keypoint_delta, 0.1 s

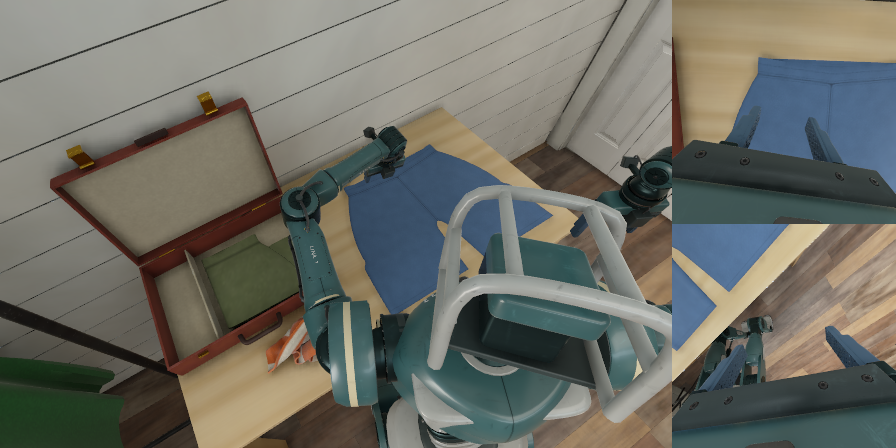R 547 728 419, 0 100 0, 100 0 4, 110. L 55 835 710, -14 95 29, 94 4 33, 63. Base. Camera 1006, -8 84 54, 100 9 0

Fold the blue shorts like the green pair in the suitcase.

R500500500 L480530519486493516498495510 B500500500
